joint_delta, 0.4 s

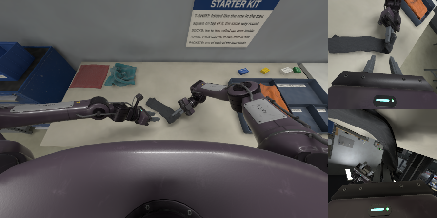R joints 64 16 -121 42 -70 91 -52, 384 -63 94, -58 81 -11, -68 -56 -47, 5. L joints 68 64 -107 128 -21 -11 -92, 355 48 148, 20 -67 -72, -74 -58 33, 40. Torso joints 842. Base. Head 0 63. Camera 119 0 712, 45 0 -89, 0 -100 0

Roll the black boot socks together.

R501501505499508499675495 L499499500499501500499500 T501 B500500500 E500500
